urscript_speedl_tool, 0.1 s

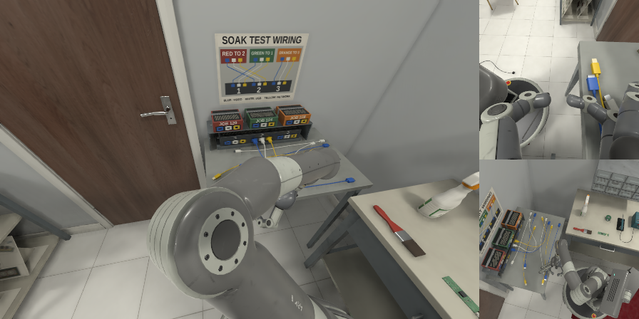R 63 528 296, -63 77 -15, -19 3 98, 26, tips 0 -26 158, 30 123 159, 0 23 160, -30 125 156. Base. Head 17 41. Camera 559, 1 67 74, 100 -1 0

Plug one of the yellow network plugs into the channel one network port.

speedl(in_tool([-0.002, -0.004, 0.003, 0.00, 0.00, 0.00]), a=5)
rq_move(212)
set_thumb([0.000, 0.000, 0.000])
set_index([0.000, 0.000, 0.000])
set_middle([0.000, 0.000, 0.000])
set_ring([0.000, 0.000, 0.000])
set_base([0.000, 0.000, 0.00])
set_head([0.00, 0.00])
